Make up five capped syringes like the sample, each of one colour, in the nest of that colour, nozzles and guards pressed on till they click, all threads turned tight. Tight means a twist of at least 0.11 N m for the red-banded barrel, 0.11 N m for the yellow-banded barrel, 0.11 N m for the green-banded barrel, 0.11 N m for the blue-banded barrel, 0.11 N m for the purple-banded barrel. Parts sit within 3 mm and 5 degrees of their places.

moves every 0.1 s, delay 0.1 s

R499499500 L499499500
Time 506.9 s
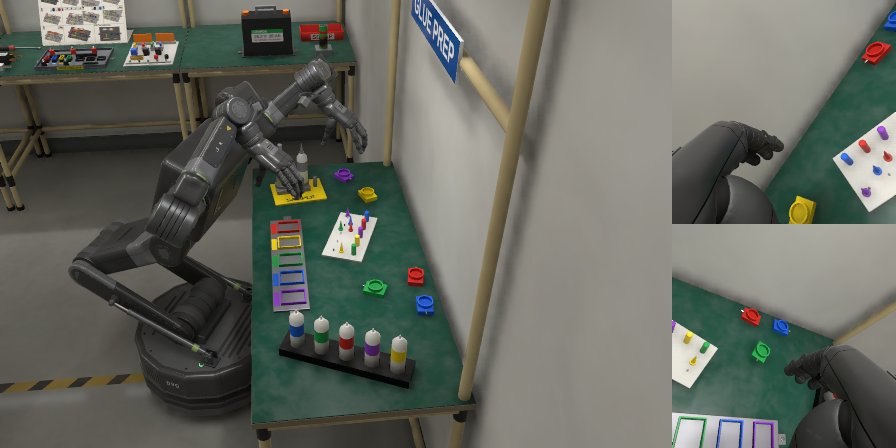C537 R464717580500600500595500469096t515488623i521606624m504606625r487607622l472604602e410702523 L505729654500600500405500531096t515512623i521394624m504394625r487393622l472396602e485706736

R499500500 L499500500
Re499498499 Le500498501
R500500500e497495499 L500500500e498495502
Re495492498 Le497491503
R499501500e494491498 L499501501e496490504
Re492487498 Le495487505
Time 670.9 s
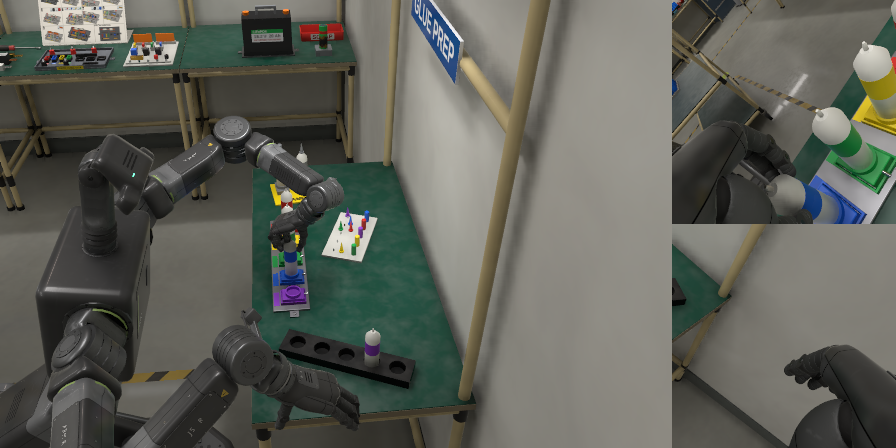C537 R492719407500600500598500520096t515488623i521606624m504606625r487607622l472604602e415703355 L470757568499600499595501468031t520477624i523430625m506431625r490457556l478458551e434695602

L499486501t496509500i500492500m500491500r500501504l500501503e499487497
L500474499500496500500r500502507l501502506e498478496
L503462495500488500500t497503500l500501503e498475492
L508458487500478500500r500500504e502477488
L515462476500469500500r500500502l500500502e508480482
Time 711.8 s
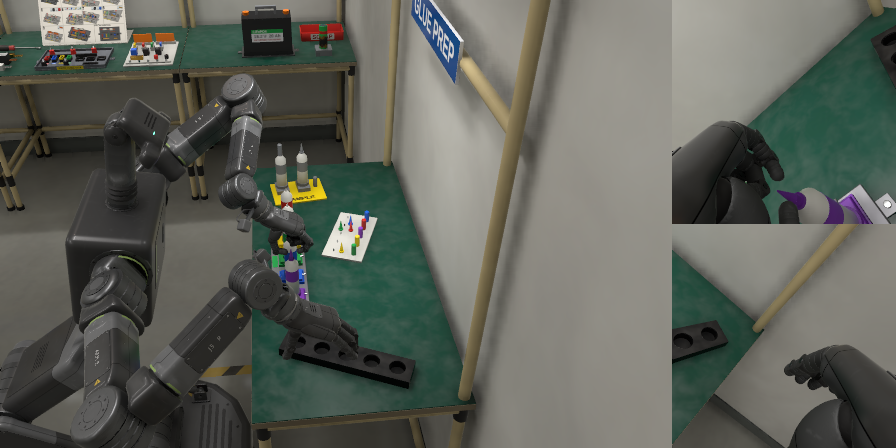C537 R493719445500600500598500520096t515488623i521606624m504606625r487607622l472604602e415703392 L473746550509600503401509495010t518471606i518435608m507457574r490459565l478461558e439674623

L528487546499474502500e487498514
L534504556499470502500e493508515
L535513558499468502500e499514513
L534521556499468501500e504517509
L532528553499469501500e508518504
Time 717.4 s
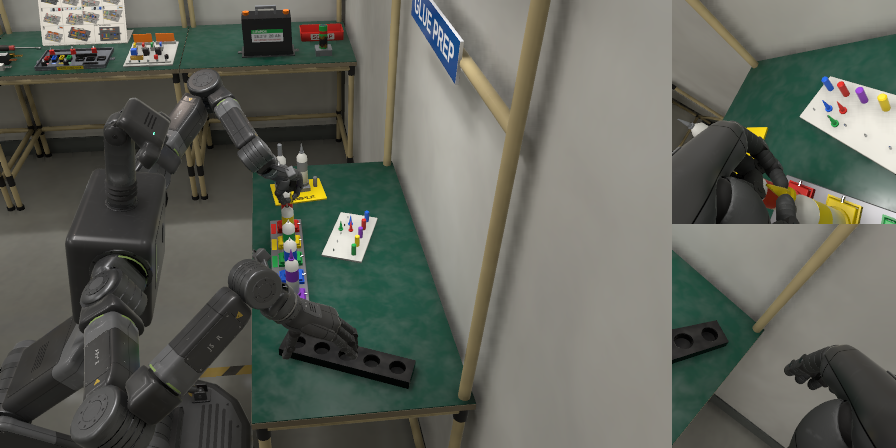C537 R493719445500600500598500520096t515488623i521606624m504606625r487607622l472604602e416704392 L467747607500600500439500421000t517465606i519445608m507456563r490458556l478458551e409685653

hold
hold
hold
L500501501503500498500
L501503501505500496500
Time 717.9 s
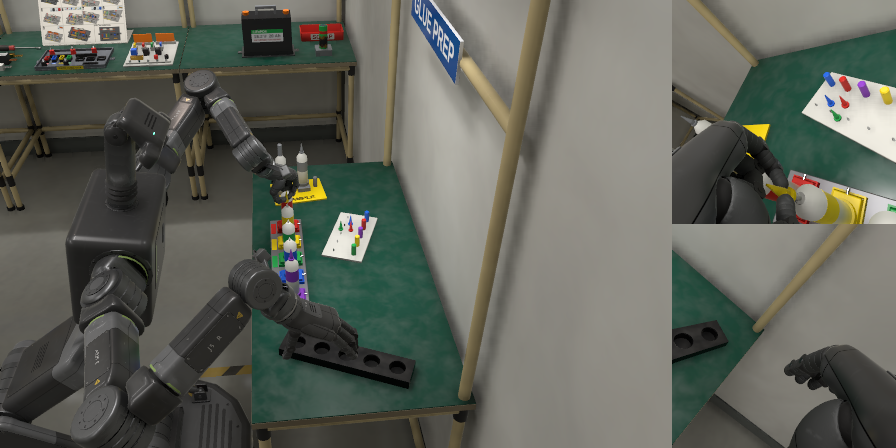C537 R493719445500600500598500520096t515488623i521606624m504606625r487607622l472604602e416704392 L465747608500600500438500421000t517465606i519445608m507456563r490458556l478458551e407686654

L501504500504500496500
L500504500
hold
hold
hold
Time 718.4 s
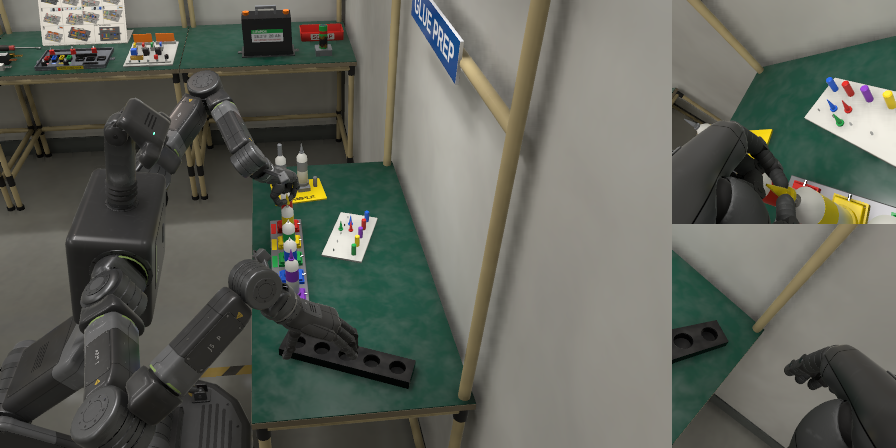C537 R493719445500600500598500520096t515488623i521606624m504606625r487607622l472604602e416704392 L466749608504600504438506422000t517465606i519445608m507456563r490458556l478458551e409686653

L499500500502500499500
L498500500503500499500
L498501500503500499500
L499502500
hold
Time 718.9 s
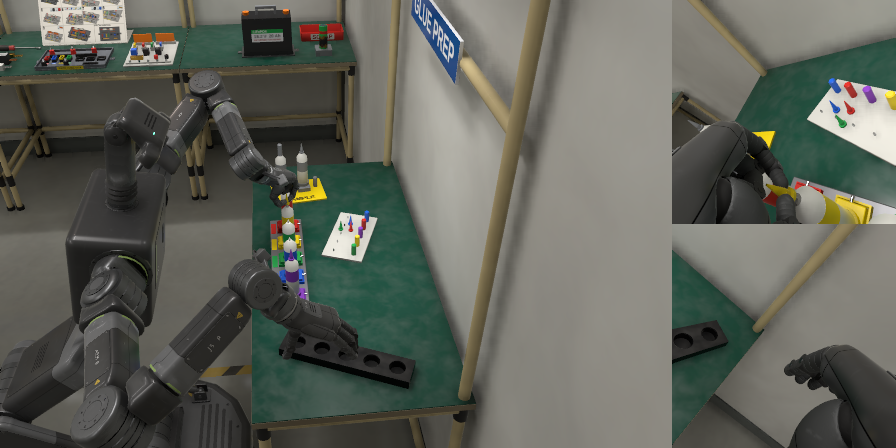C537 R493719445500600500598500520096t515488623i521606624m504606625r487607622l472604602e416704392 L465749608505600508438510422000t517465606i519445608m507456563r490458556l478458551e411685652

L499502501
L499502501
hold
hold
L500504501t501491496i502509494m500500501l500500501
L500506501t502485492i503514490
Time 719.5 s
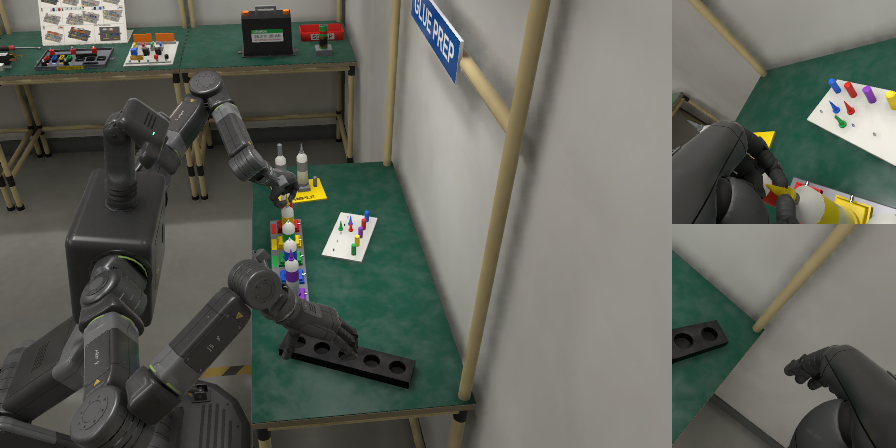C537 R492719445500600500598500520096t515488623i521606624m504606625r487607622l472604602e416704392 L465750608506600508438510422000t517465606i519445608m507456563r490458556l478458551e411685652

L500508501t502484491i503516489
L500510501m500499499l501500500
L500512501r500499499
L500514502t502483491
L500515502
